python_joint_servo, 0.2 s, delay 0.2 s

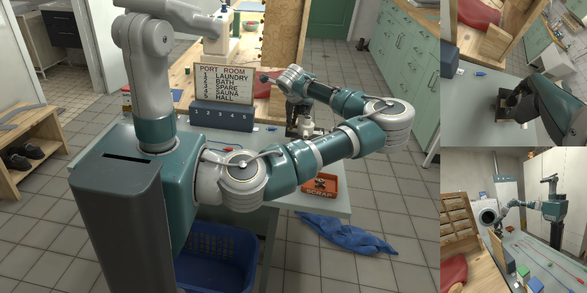R joints 109 59 -108 104 64 -74 74, 593 -269 1006, 0 1 -100, 92 -40 0, 16, tips 15 25 124, 15 67 125, 7 45 63, -10 43 56, -22 42 51. Torso joints 660. Base. Camera -380 -223 1558, 80 18 -58, 22 -97 0
arm.servo_j([1.908, 1.024, -1.878, 1.819, 1.120, -1.283, 1.283])
arm.gripper.move(0.016)
arm.move_thumb(0.015, 0.025, 0.124)
arm.move_index(0.015, 0.067, 0.125)
arm.move_middle(0.007, 0.045, 0.063)
arm.move_ring(-0.010, 0.043, 0.056)
arm.move_little(-0.022, 0.042, 0.051)
torso.move(0.660)
base.move(0.000, 0.000, 0.000)

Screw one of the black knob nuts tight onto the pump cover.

arm.servo_j([1.847, 1.140, -1.803, 1.703, 1.537, -0.935, 0.248])
arm.gripper.move(0.017)
arm.move_index(0.015, 0.068, 0.125)
arm.move_middle(0.007, 0.043, 0.067)
arm.move_ring(-0.010, 0.042, 0.059)
arm.move_little(-0.022, 0.041, 0.053)
